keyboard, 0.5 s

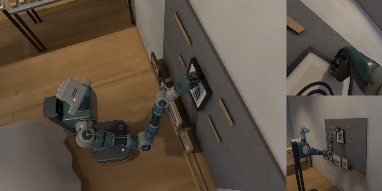R 219 932 478, 94 9 33, 8 -99 7, 3, tips 18 33 107, 19 57 108, 6 45 63, -10 43 56, -22 42 51. Base. Camera 2326, -6 92 38, 100 7 0

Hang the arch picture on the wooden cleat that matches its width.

> d1 f10 x3
